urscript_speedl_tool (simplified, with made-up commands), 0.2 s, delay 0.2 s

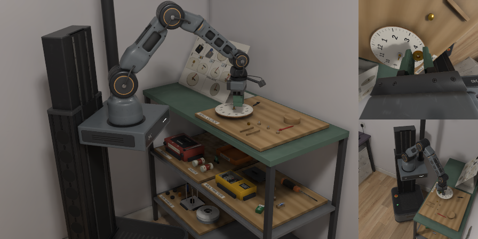R 228 664 1734, 1 100 -1, -29 0 -96, 22. Base. Camera 765, -1 39 92, 100 4 0

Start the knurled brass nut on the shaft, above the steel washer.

speedl(in_tool([-0.010, -0.113, 0.026, 0.00, -0.04, -0.52]), a=5)
rq_move(255)
set_base([0.000, 0.000, 0.00])
